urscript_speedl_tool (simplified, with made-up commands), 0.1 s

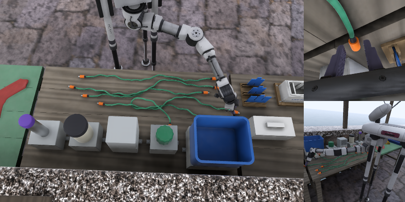R 536 1303 507, 47 87 -16, 33 0 95, 34. Base. Camera 2139, 1 92 40, 100 -2 0

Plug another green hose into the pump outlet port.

speedl(in_tool([0.000, -0.002, 0.063, 0.00, 0.00, 0.00]), a=5)
rq_move(176)
set_base([0.000, 0.000, 0.00])
